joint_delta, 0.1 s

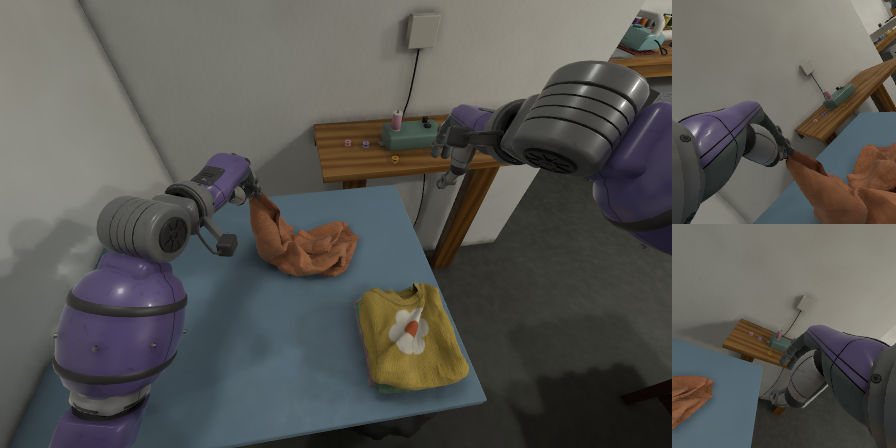R joints 93 48 -68 121 38 -75 70, 547 -101 263, 25 15 -96, 97 5 26, 43, tips 15 18 124, 21 76 125, 4 76 125, -13 76 121. L joints 26 15 4 127 19 -61 0, 530 215 182, 53 -6 -85, -84 11 -53, 0, tips 12 -49 121, 22 -46 124, 3 -49 126, -13 -47 122. Torso joints 459. Base. Head 8 48. Camera 152 10 544, 66 9 -74, 14 -99 0

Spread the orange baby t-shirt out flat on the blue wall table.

R500500500500500499500500t500500500r501500500 Lt509466477i496523486m503515491r500500500 B500500552
